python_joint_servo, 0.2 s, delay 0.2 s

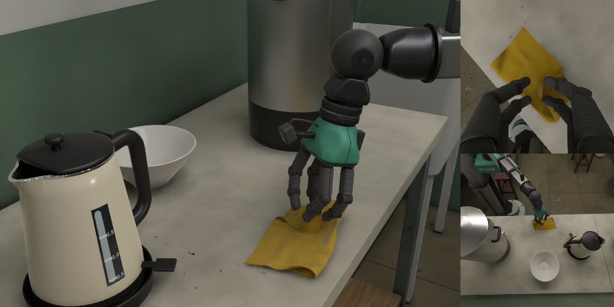R joints 56 110 110 5 -77 70, 494 -611 54, 20 -14 -97, -59 -81 0, 20, tips 18 -18 147, 18 18 147, -18 18 146, -18 -18 146. Torso joints 762. Camera 1111 -345 479, -74 -51 -44, -55 83 -3
arm.servo_j([0.970, 0.110, 0.110, 0.086, -1.344, 1.219])
arm.gripper.move(0.020)
arm.move_thumb(0.018, -0.018, 0.147)
arm.move_index(0.018, 0.018, 0.147)
arm.move_middle(-0.018, 0.018, 0.146)
arm.move_ring(-0.018, -0.018, 0.146)
torso.move(0.762)

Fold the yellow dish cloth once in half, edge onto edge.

arm.move_thumb(0.018, -0.018, 0.146)
arm.move_index(0.018, 0.018, 0.146)
arm.move_middle(-0.018, 0.019, 0.146)
torso.move(0.796)
